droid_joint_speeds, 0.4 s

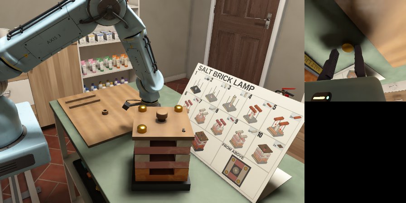R joints 25 54 20 105 -46 32 44, 556 -92 28, 0 0 -100, 50 87 -1, 38. Torso joints 575. Base. Camera 118 -741 544, 51 73 -46, 83 -56 2

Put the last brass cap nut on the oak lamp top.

[-0.03, 0.06, -0.04, -0.02, -0.01, -0.06, 0.04, 0.47, 0.000, 0.000, 0.000, 0.000]
